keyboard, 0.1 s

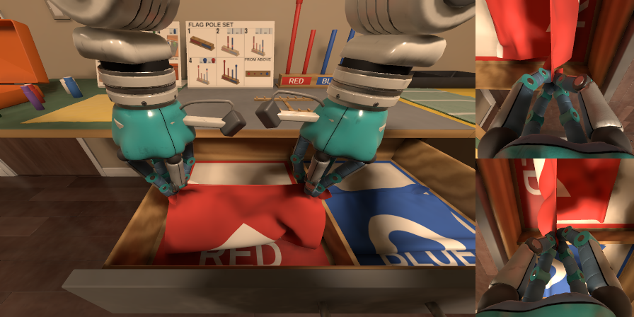R 113 174 169, -7 100 2, 70 3 71, 0, tips 0 -3 125, 10 0 124, 0 8 126, -5 0 127. L -100 171 167, -7 100 3, 70 7 -71, 0, tips 0 5 123, 9 0 125, 0 -5 125, -4 0 127. Base. Head 0 36. Camera 1002, 0 59 81, 100 0 0

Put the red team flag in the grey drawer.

R> f14 w14 i1 L> f14 w14 i1
